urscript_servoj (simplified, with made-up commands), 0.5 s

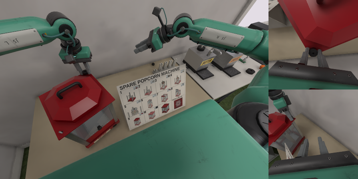R joints 90 77 -83 125 -78 41 -11, 544 -237 370, 47 67 -57, 82 -58 0, 30. L joints 104 23 -99 98 -78 85 -124, 566 37 302, 0 0 -100, 29 96 0, 26. Torso joints 633. Base. Head -24 54. Camera 122 -32 674, 54 -24 -81, -41 -91 0
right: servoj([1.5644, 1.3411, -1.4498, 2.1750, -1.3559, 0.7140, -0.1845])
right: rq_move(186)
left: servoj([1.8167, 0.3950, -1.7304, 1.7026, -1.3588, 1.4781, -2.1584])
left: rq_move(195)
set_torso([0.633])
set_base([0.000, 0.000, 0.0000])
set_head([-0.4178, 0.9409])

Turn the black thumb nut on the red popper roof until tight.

right: servoj([1.5649, 1.3412, -1.4493, 2.1748, -1.3549, 0.7149, -0.1847])
left: servoj([1.7878, 0.3978, -1.6944, 1.7043, -1.3817, 1.5049, -2.8075])
left: rq_move(255)
